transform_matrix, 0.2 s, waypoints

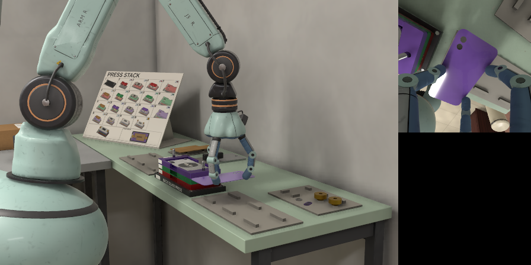R 238 -270 71, 1 0 -100, -39 -92 0, 75, tips 0 -44 147, 39 25 147, -39 26 147. Base. Camera -693 -953 374, 76 62 -17, 63 -78 -2
matrix: 0.919 -0.394 0.010 0.238 -0.394 -0.919 -0.003 -0.270 0.010 -0.002 -1.000 0.071; gripper: 0.075; thumb: 0.000 -0.044 0.147; index: 0.039 0.025 0.147; middle: -0.039 0.026 0.147
base: 0.000 0.000 0.000

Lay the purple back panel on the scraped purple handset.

matrix: 0.926 -0.378 0.010 0.239 -0.378 -0.926 -0.002 -0.269 0.010 -0.002 -1.000 0.097; gripper: 0.061; thumb: 0.000 -0.033 0.145; index: 0.039 0.020 0.147; middle: -0.038 0.020 0.147
